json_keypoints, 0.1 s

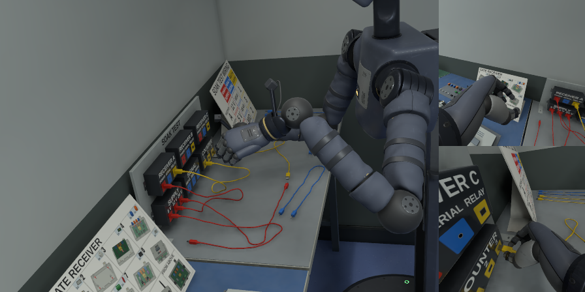R 595 -410 63, 63 -23 -74, -34 -94 0, 3, tips 17 33 124, 16 58 126, 7 45 63, -10 43 56, -22 42 51. L 534 275 384, 41 -52 -75, -89 -40 -21, 11, tips 15 -29 124, 15 -65 126, 6 -44 74, -10 -40 66, -21 -39 60. Base. Camera 474 1423 953, 6 -90 -43, -99 1 -15
{"right": {"points": [519.6, -381.9, 151.9, 599.0, -398.7, 62.8, 591.2, -420.4, 62.9], "thumb": [16.9, 33.4, 124.4], "index": [15.7, 58.1, 125.9], "middle": [6.7, 44.7, 62.6], "ring": [-10.5, 43.2, 55.6], "little": [-21.9, 41.7, 50.9]}, "left": {"points": [484.4, 338.3, 473.6, 519.9, 269.3, 380.8, 547.4, 281.5, 387.3], "thumb": [14.6, -28.6, 124.2], "index": [15.0, -65.2, 125.9], "middle": [6.2, -43.6, 74.1], "ring": [-10.2, -40.3, 65.8], "little": [-21.1, -38.7, 59.7]}, "base": [0.0, 0.0, 0.000]}

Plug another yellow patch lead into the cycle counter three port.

{"right": {"points": [522.4, -383.2, 151.8, 601.3, -401.4, 62.7, 594.6, -420.2, 62.8], "thumb": [18.0, 45.3, 120.6], "index": [17.7, 45.8, 121.8], "middle": [6.7, 44.7, 63.3], "ring": [-10.7, 43.5, 55.3], "little": [-21.3, 41.0, 50.9]}, "left": {"points": [484.8, 338.2, 473.5, 520.4, 269.3, 380.6, 547.4, 281.3, 387.0], "thumb": [14.5, -28.2, 124.4], "index": [14.8, -65.0, 125.8], "middle": [6.2, -43.3, 74.3], "ring": [-10.3, -40.4, 65.6], "little": [-20.7, -38.6, 59.7]}}
